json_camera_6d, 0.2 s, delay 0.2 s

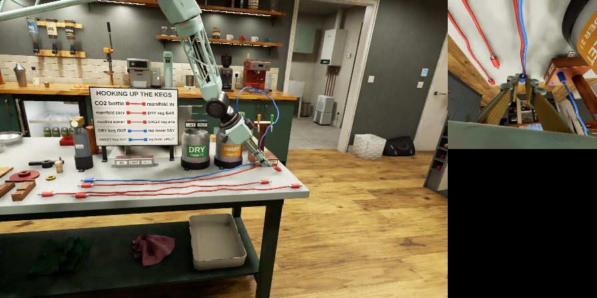R 178 52 1157, 60 67 43, -7 -49 87, 17. Camera 497, 5 -94 -33
{"arm": {"position": [0.178, 0.052, 1.157], "rotation": [-0.797, 0.551, 0.248, -0.071, -0.493, 0.867], "gripper": 0.017}}

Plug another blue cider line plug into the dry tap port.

{"arm": {"position": [0.186, 0.024, 1.158], "rotation": [-0.848, 0.308, 0.431, 0.142, -0.652, 0.744], "gripper": 0.000}}
